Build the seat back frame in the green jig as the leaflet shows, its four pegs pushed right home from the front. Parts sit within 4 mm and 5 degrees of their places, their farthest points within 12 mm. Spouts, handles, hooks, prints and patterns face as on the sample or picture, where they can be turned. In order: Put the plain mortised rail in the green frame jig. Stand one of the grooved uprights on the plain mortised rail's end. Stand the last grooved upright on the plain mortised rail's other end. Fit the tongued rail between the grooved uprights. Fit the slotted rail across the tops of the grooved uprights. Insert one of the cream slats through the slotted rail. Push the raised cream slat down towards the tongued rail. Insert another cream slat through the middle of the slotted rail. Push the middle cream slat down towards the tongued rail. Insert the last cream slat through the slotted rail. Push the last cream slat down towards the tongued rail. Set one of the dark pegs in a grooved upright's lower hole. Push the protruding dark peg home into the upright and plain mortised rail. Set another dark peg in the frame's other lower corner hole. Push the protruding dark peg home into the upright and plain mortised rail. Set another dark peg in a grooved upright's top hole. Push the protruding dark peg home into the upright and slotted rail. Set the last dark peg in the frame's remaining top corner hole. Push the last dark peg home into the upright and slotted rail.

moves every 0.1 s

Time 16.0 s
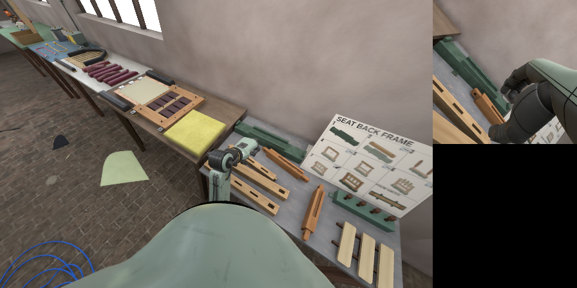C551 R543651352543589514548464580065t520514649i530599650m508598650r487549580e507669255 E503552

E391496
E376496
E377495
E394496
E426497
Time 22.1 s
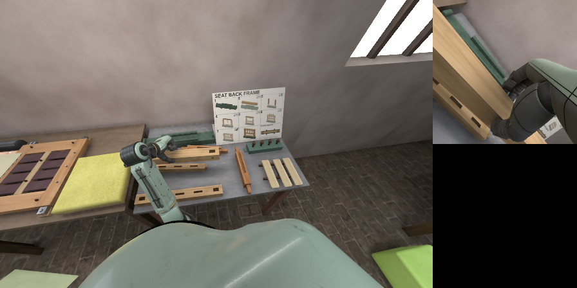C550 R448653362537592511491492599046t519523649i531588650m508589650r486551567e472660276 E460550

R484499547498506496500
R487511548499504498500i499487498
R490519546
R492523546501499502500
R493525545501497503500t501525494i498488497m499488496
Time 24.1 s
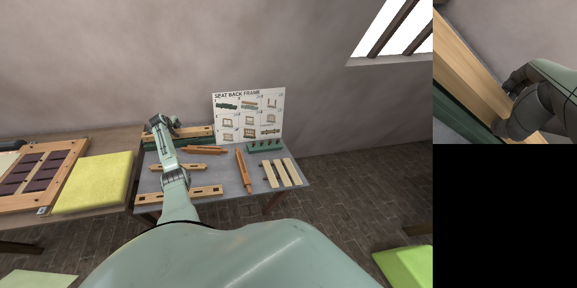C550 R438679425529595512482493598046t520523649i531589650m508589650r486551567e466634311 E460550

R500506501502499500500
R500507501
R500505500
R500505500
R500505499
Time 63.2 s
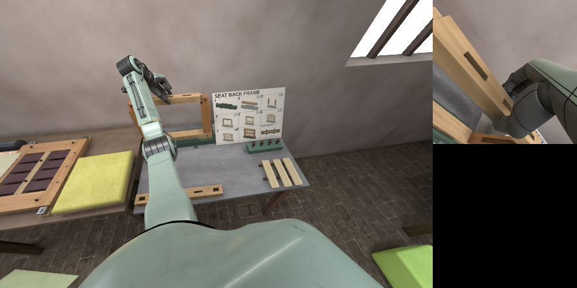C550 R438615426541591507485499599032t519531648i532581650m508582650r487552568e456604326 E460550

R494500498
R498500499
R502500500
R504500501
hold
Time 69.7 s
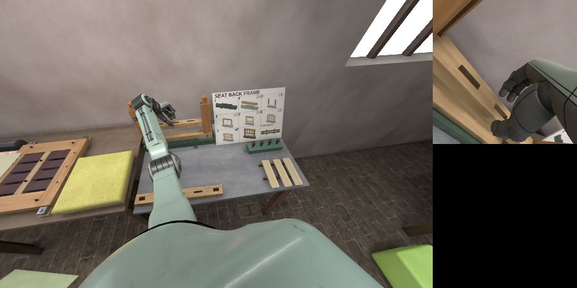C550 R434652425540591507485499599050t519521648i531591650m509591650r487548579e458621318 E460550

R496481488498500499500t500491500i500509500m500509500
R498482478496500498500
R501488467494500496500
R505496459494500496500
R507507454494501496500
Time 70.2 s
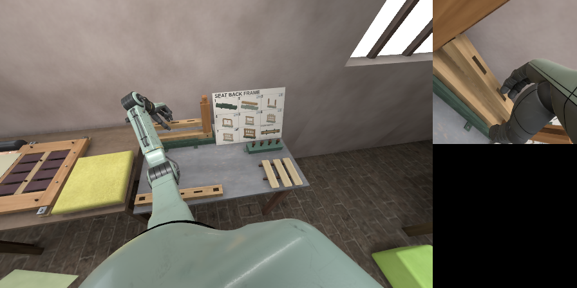C550 R435646409545589500485507599066t519514648i531598650m509599650r487548579e457626313 E460550

R509514452493501496500
R510519453494501496500
R510522454495501497500
R510525454495501497500
R510526455496501498500
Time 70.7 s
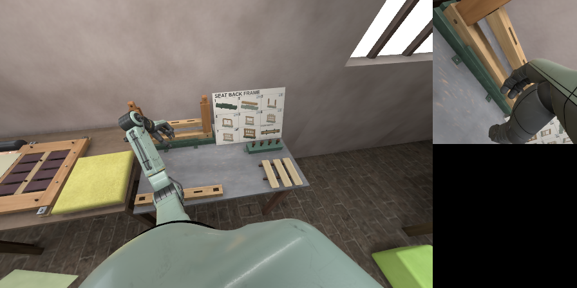C550 R440657383549587493486516598066t519514648i531598650m509599650r487548579e460643299 E460550

R510527455497502499500
R511528455
R510528456
R510528456499502499500
R510527456499502500500
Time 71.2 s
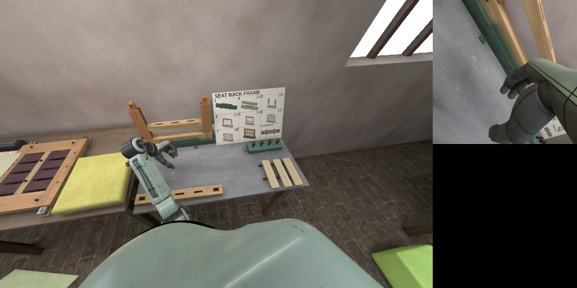C550 R446672359549587490489517598066t519514648i531598650m509599650r487548579e469657279 E460550

R510527455500501501500
R510526455501502502500
R510524455502502502500
R509521458502502502500
R508519462501502502500
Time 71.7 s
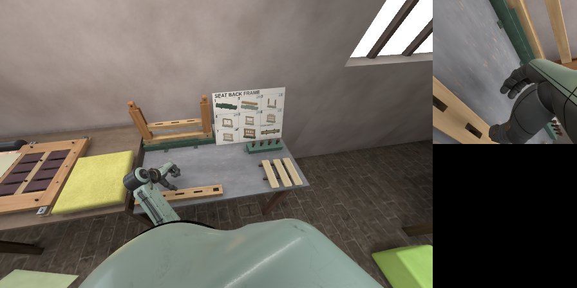C550 R451685335545589493491513599066t519514648i531598650m509599650r487548579e483667257 E460550

R507517468501501502500
R505515475501501502500
R504513484
R503511492
R501507497
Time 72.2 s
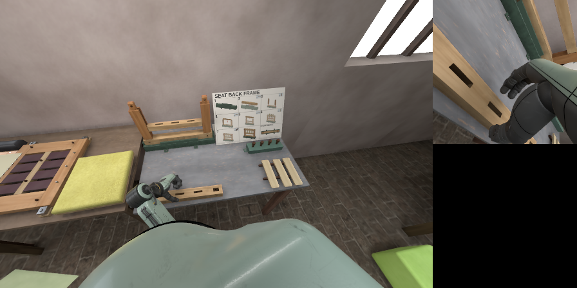C550 R453692325543590493492511599066t519514648i531598650m509599650r487548579e492669246 E460550

hold
hold
hold
R501506500
R502513500
R502517500
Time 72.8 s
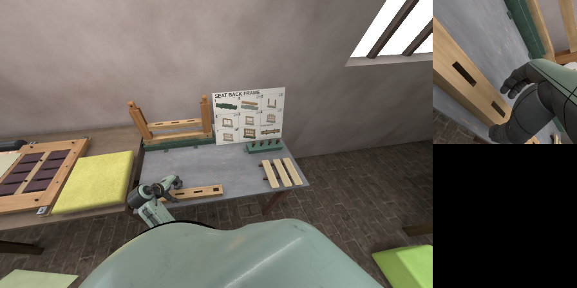C550 R453695325543590493492512599066t519514648i531598650m509599650r487548579e493669245 E460550

R502518500
R502517500
R502513500
R501507500
hold
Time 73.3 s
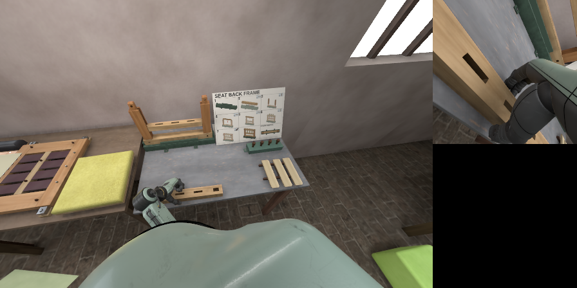C550 R454702325543590493492512599066t519514648i531598650m509599650r487548579e496670243 E460550

hold
hold
Rt501506500i500497500m500496500
Rt501509500i500493500m500493500
Rt500511500i500490500m500490500
Rt500504500i500494500m500495500
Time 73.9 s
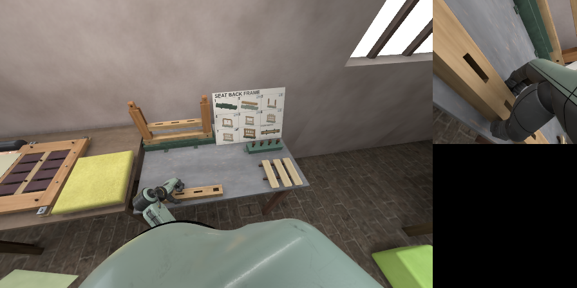C550 R454702325543590493492512599050t520522649i531591650m509591650r487548579e496670243 E460550

Rt500498500i500494500m500495500
Rt501513498i499492498m499493498r500500499
Rt502530493i498485497m499486496r500500496
Rt504544487i498480495m499482494
R500496500t504542487r500500496
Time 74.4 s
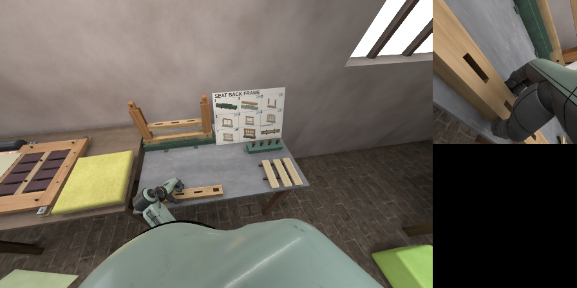C550 R454702325543590493492512599046t520523648i530589650m508589650r487548576e496670243 E460550

R500491500i498479495m499481494r500500497
R499485501t503537489i498480495m499482494r500500497
R498480503501500500500t502533491i499482496m500484495r500501497
R496475508t502528493i499484497m500486496r500501497
R492471515501500500500t501524495i499486498m500488497r500501497
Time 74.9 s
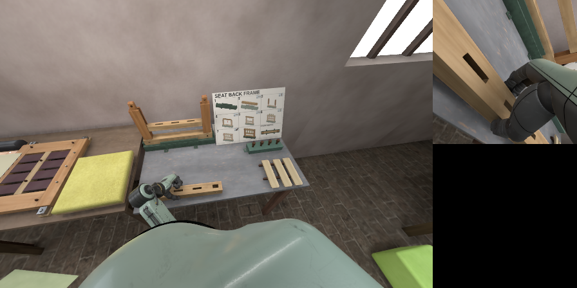C550 R453693328543590494492510599046t520523649i531589650m509589650r487549571e493669245 E460550

R490467522502500501500t501521496i499488498m499489497r500501497
R489463527503500501500t500518497i499489498m499490498
R488460531503500500500t500516497i499490498m499492498r500501498
R489459533503500500500i499491498r500502499
R490458534503500501500
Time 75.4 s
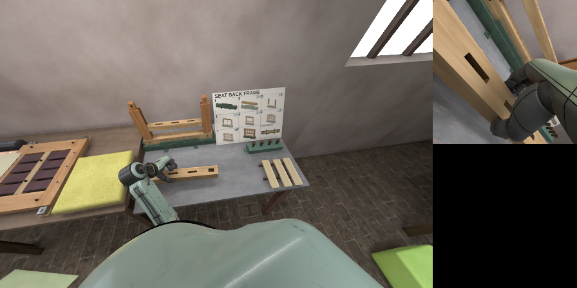C550 R447673344542591498492505600047t520522649i531589650m508589650r487552567e480666260 E460550

R491457534503499501500t501520496i499489498m500491497
R492457534503499500500t501523495i498488497m500489496
R493458534503500500500t501524495i498487498
R493458534503500501500
R494457535503499501500t501526494i499486497m499488496
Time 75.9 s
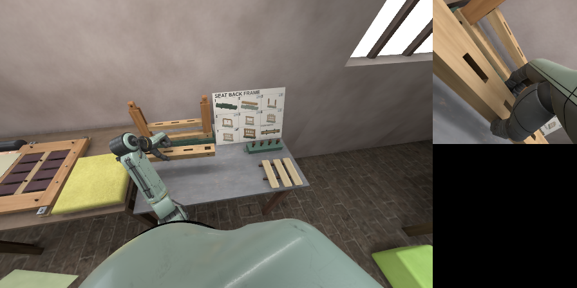C550 R443650363541591503491501600047t520523649i531589650m509589650r487552567e466656280 E460550

R495457536
R496458536t501524494i499487497
R497458536501499500500
R497459536
R498459537t501526494i498486497
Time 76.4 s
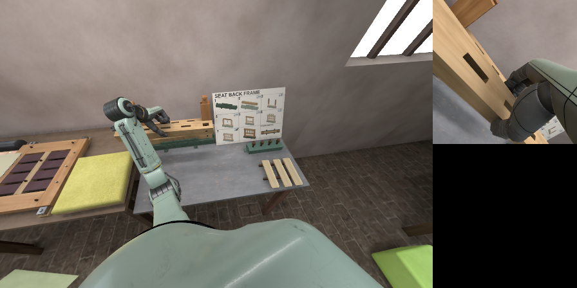C550 R441628383541591504490500600047t520523648i531589650m508589650r487552567e458639301 E460550

R498460538t501527494
R498461539500499500500
R498462539499499500500i499486497
R497463540499499500500
R497466541499499499500
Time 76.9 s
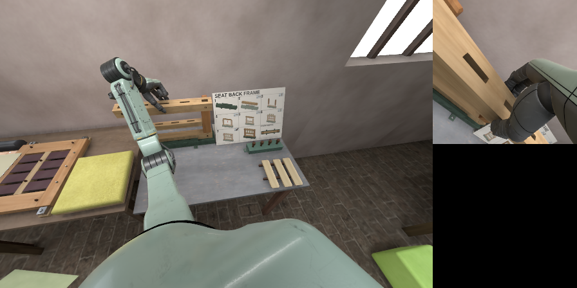C550 R440608405542591502489503599046t520523649i531589650m508589650r487552567e454615319 E460550

R497471540499499499500
R496477537499498500500
R496484533
R496493527500499500500
R497501520500499500500
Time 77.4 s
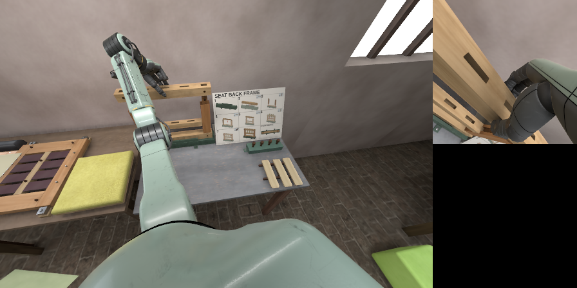C550 R438600423543590499488507599046t520523648i531589650m508589650r487552567e454591329 E460550

R497507512
R498509506
R499506502
hold
hold
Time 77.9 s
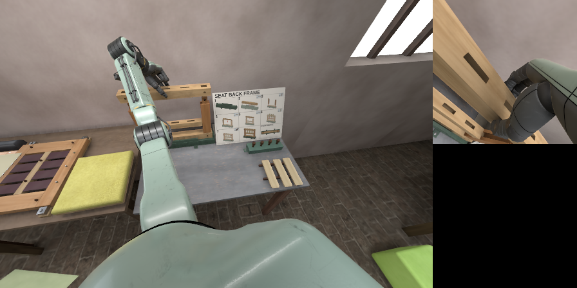C550 R438604426543590500487506599046t520523648i531589650m508589650r487552567e454590330 E460550

hold
hold
hold
R500497498
hold
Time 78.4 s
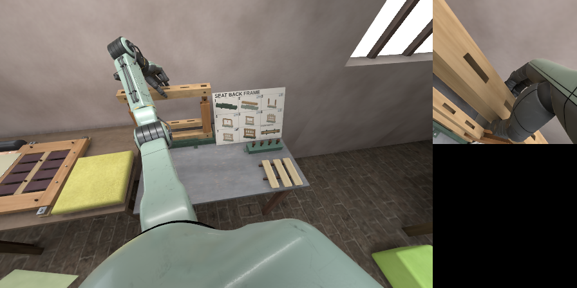C550 R438604426543590500487506599046t520523648i531589650m508589650r487552567e454590330 E460550

hold
hold
R499500500498500500500
R499503500497501499500
R500503500497501499500
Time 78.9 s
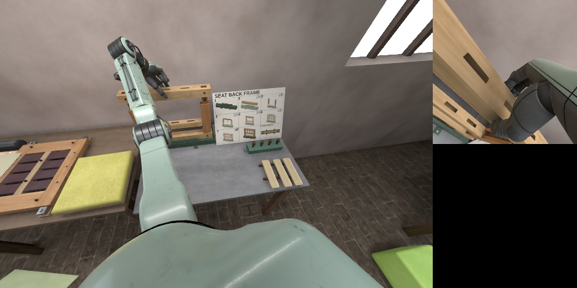C550 R437605426544590497488509599046t520523648i531589650m508589650r487552567e454589330 E460550

R500503500
R500501500499500500500
R500502499
R500501499
R500502499
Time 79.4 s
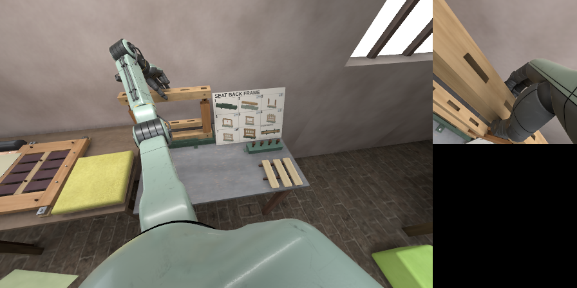C550 R438607426544590495488511599046t520523648i531589650m508589650r487552567e454588330 E460550

R500501499
R500501499
R500500499
hold
hold
R500506500
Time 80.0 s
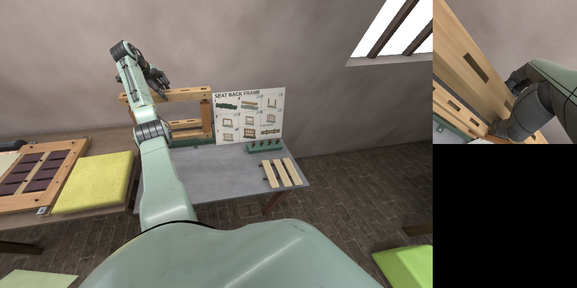C550 R438608426544590496488511599046t520523648i531589650m508589650r487552567e454589330 E460550

R500513500
R500517499
R500516499
R500512499
R500508499
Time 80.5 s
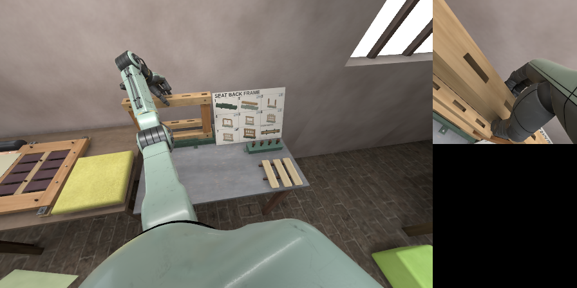C550 R438617426544590495488511599046t520523648i531589650m508589650r487552567e455594329 E460550

R500506499
R500505499
R500503499
hold
R500502500
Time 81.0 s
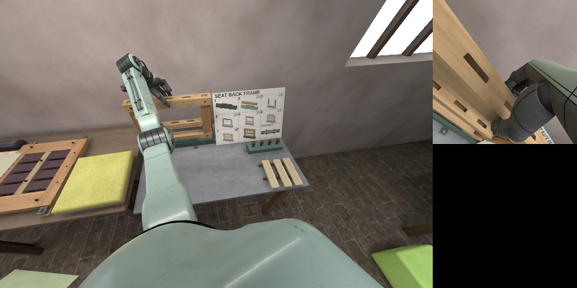C550 R438618426544590496488510599046t519523648i531589650m508589650r487552567e455596329 E460550

hold
R500503500t500521496i499489498m500490497
Rt500507499i500496499m500497499
Rt500499500i500501500m500501500
hold
Ri500501500m500501500
Rt501500500i500501500
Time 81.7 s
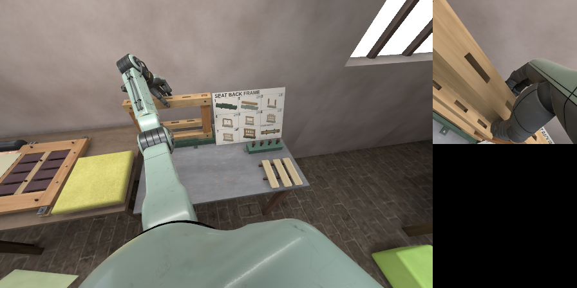C550 R438619426544590496488511599050t519521649i531591650m508590650r487552567e455596329 E460550

Rt501498500i500503500m500503500
Rt501493500i500507500m500507500r500498503
Rt500494500i500505500m500506500r500497507
Rt500497500m500503500r500497508
Rr500499507
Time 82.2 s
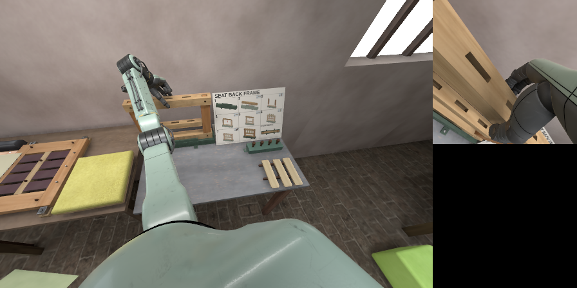C550 R438619426544590495488511599063t520515649i531597650m508597650r487549574e455596329 E460550

R499496499t500501500r500500505
R497493499r500500503
R495489499r500500502
R494487499
R494487499
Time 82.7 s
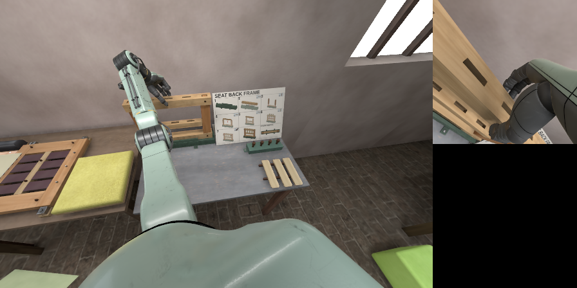C550 R436615426544590496488511599062t520516649i531597650m508597650r487549579e454593329 E460550

R495490499
hold
R499498500
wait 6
Rt500499500i500501500m500499500
Rt500493501i498509501m499488497
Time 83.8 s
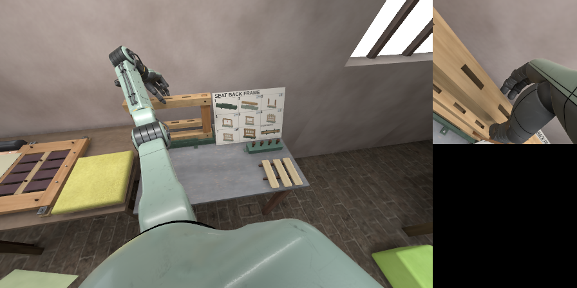C550 R434612426544590495488511599062t520516649i531597650m508597650r487549580e453590329 E460550

R500500500t500483501i494518501m498465476
Rt500476500i493519500m499459453
Rt500480498i493518497m501470449
Ri494510497m501490471
Rm501499487
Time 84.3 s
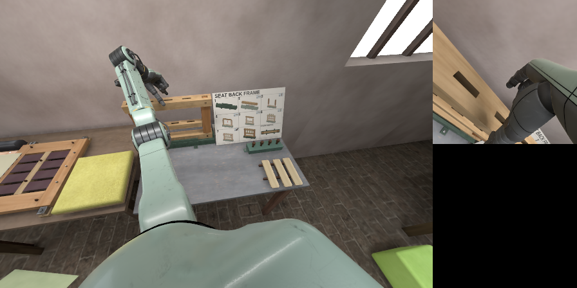C550 R434612426544590495488511599080t519489648i521623649m507552595r487549580e453590329 E460550

Rm501500494
Rt500499500i500501500
hold
Rt500504501i500497501
R500495499501501501500t500508501i500490502
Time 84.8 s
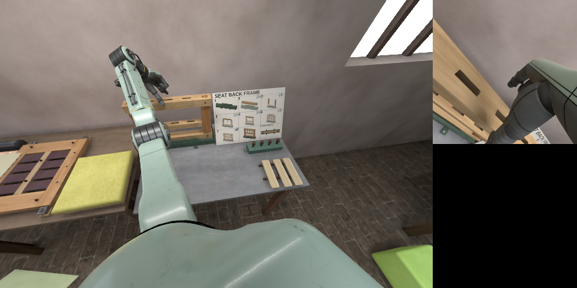C550 R434612426544590495488511599081t519488648i520624649m508552590r487549580e453590329 E460550

R499488498502503501500t500511501i500488501
R504482495503506501500t500510500i500489500
R512478491504508501500i500491500
R523480487506510501500t500504498i500491500
R531485484507511501500t500504498i500490500
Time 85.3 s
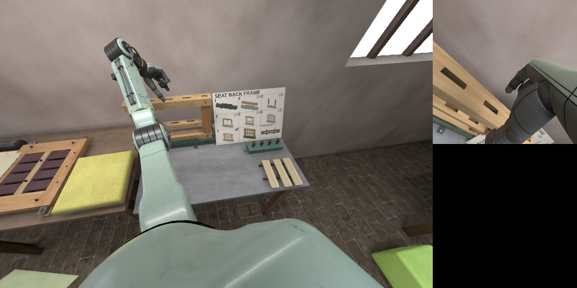C550 R439603422541591497500503600058t520502649i520606650m508552589r487549580e453593329 E460550

R537492482507511501500t500507500i500489500
R542498480507512501500t500509500i500495500
R545504477508513501500t500510500i500495500
R546509476508512501500t500505500i500499500
R547514476507512501500t500502500i500494500m500500499r500500499
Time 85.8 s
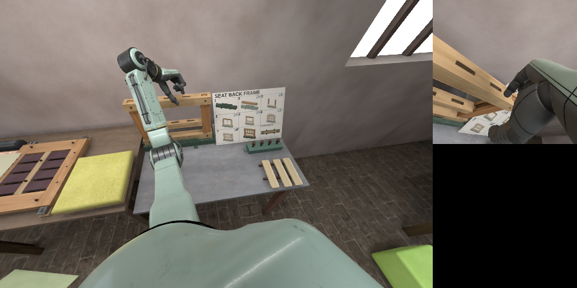C550 R462603411537593504521488597041t520513648i520596650m508552589r487549580e462614324 E460550

R546517476507512501500t500501500i500498500m499500500r500499500
R546520476507511501500t500505500
R544522476507510502500i500498500m500500499r500500499
R543523477507510502500t500501500i500501500m500500501r500501500
R543524477507510502500t500501500m500500501
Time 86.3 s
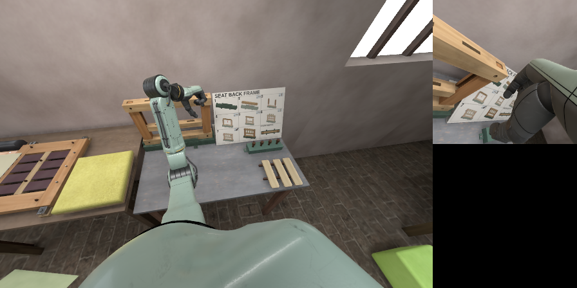C550 R486613399534593511540475588036t520517649i520592650m508552589r487548579e474634314 E460550

R542525477506510503500m500500501r500500501
R541526477506510503500
R541527477506509503500
R540528477506508504500
R540528477506508504500
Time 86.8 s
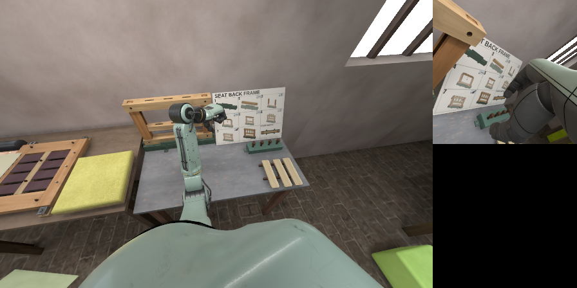C550 R508628386530594517557468576036t519518648i520594650m508552590r487548580e487651299 E460550

R539529477506509504500
R538529477506508505500
R538529477505508505500
R539530477505508505500
R539530478505508505500
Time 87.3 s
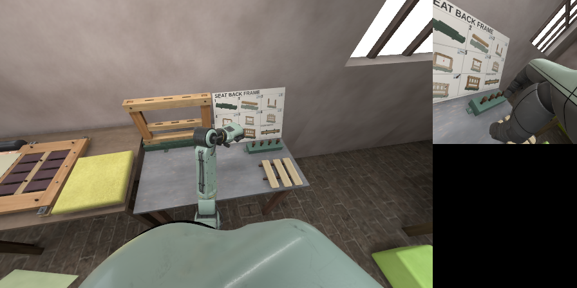C550 R530644374523594523571467563036t519518648i520594650m508552590r487548580e498662279 E460550

R538530478505508506500
R537530477505508506500
R538530477505508506500
R538530477505507506500
R538530477505507506500
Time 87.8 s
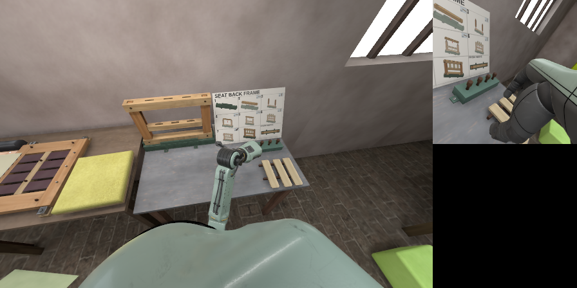C550 R550661362515594530582471549036t519518648i520594650m508552590r487548580e503668260 E460550

R538530477504508507500
R538530477504508507500
R538530477504508507500
R538529477503509508500
R539528477503509509500
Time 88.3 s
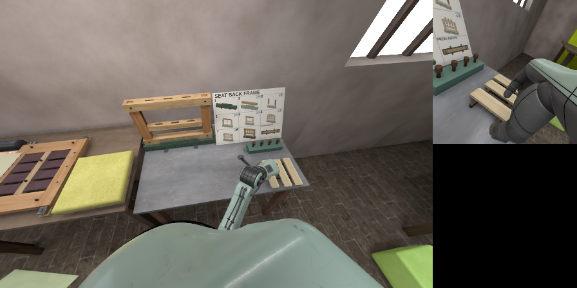C550 R571677350506594535592482534036t519518648i520594650m508552590r487548580e503669249 E460550

R539528477503509508500
R537525479503509508500
R533522481503509508500
R526517485502508507500
R519514489502507505500
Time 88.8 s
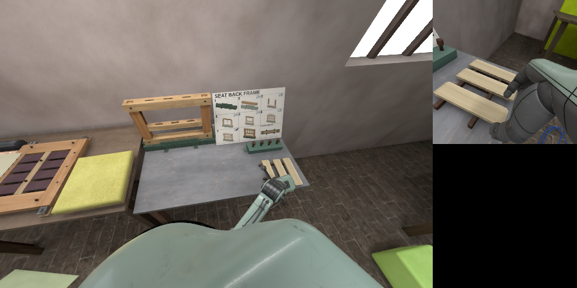C550 R589690339496591540598496518036t519518648i520594650m508552590r487548580e506669248 E460550

R511509495501506503500
R505506498501504502500
hold
hold
hold
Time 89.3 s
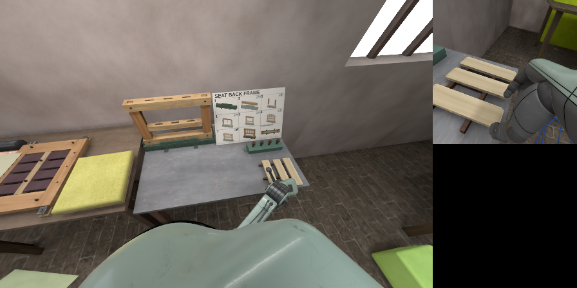C550 R593693338495590542599499512036t519518648i520594650m508552590r487548580e507669249 E460550

R500506501
R500513502
R499517502
R499518502
R499517502
